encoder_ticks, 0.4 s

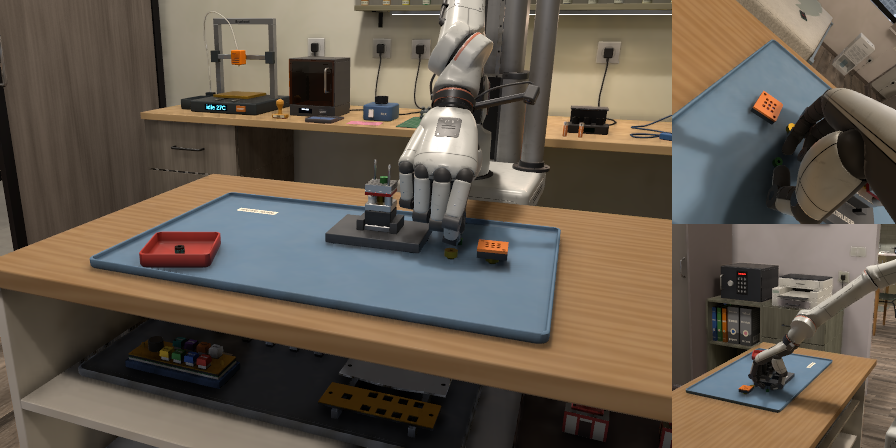R joints -13 13 115 -16 19 11, 638 139 10, -2 0 -100, 99 12 -2, 7, tips 24 47 154, 25 88 157, 9 61 105, -14 57 93, -30 55 85. Torso joints 372. Base. Camera 1500 342 312, -87 -40 -30, -42 91 1
1905,2196,3359,1865,2262,2172,7,24,47,154,25,88,157,9,61,105,-14,57,93,-30,55,85,372,0,0,2048

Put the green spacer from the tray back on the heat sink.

1900,2200,3359,1852,2259,2191,6,24,47,154,25,87,157,8,61,105,-14,57,94,-30,56,85,372,0,0,2048
